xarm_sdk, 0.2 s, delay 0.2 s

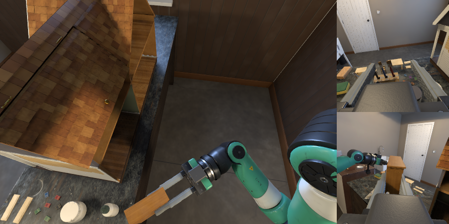R 252 -85 378, 71 71 0, 71 -71 0, 26. L 509 199 310, 96 0 -26, 0 -100 0, 80. Base. Camera 217 -67 832, 13 -52 -85, -97 -25 0
right.set_servo_cartesian([252.2, -85.5, 378.2, 51.2, -89.8, 173.9])
right.set_gripper_position(277)
left.set_servo_cartesian([508.9, 199.5, 310.2, -179.5, -74.7, -0.5])
left.set_gripper_position(850)
base.move(0.0, 0.0, 0.0)

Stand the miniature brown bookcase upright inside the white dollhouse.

right.set_servo_cartesian([252.6, -85.4, 378.4, 43.4, -89.8, 181.6])
right.set_gripper_position(0)
left.set_servo_cartesian([509.1, 199.6, 310.3, -179.5, -74.7, -0.6])
base.move(-3.0, -4.8, 0.3)
